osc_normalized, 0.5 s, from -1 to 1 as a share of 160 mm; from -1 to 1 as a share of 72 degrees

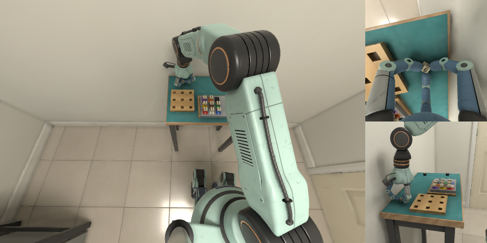R 563 271 808, 11 1 -99, 81 -57 9, 17, tips 0 -16 132, 15 8 132, -14 8 132. Base. Camera 36 217 1429, 41 5 -91, 11 -99 0

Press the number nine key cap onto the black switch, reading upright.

[-0.119, -0.216, 0.267, -0.023, 0.021, 0.315, 0.97, 0.000, 0.000, 0.000, -0.012, -0.003, -0.002, 0.008, -0.001, -0.001, 0.000, 0.000, 0.000]
